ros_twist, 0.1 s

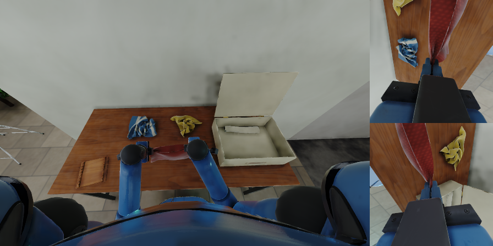R 394 -56 265, 47 0 -88, 88 0 47, 7. L 394 185 242, 47 0 -88, -88 0 -47, 8. Base. Camera 104 -3 873, 60 -2 -80, -4 -100 0

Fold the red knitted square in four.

right_twist: {linear: {x: 0.000, y: 0.000, z: 0.000}, angular: {x: 0.00, y: 0.00, z: 0.00}}
right_gripper: {position: 0.008}
left_twist: {linear: {x: 0.000, y: 0.000, z: 0.000}, angular: {x: 0.00, y: 0.00, z: 0.00}}
left_gripper: {position: 0.005}
cmd_vel: {linear: {x: 0.000, y: 0.000}, angular: {z: 0.00}}
